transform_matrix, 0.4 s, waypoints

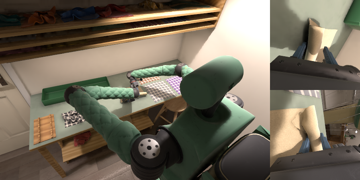R 763 -176 35, -82 8 -57, -57 5 82, 34. L 781 -69 36, 61 -5 -79, 79 -7 61, 60. Base. Camera -77 426 1045, 61 -41 -68, -52 -85 4
right matrix: -0.093 -0.572 -0.815 0.763 -0.996 0.051 0.078 -0.176 -0.003 0.819 -0.574 0.035; gripper: 0.034
left matrix: 0.091 0.787 0.611 0.781 0.996 -0.073 -0.054 -0.069 0.002 0.613 -0.790 0.036; gripper: 0.060
base: 0.000 0.000 0.000

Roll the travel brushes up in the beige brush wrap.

right matrix: -0.093 -0.571 -0.815 0.763 -0.996 0.051 0.078 -0.176 -0.003 0.819 -0.574 0.035; gripper: 0.032
left matrix: 0.091 0.787 0.611 0.781 0.996 -0.073 -0.054 -0.071 0.002 0.613 -0.790 0.033; gripper: 0.057
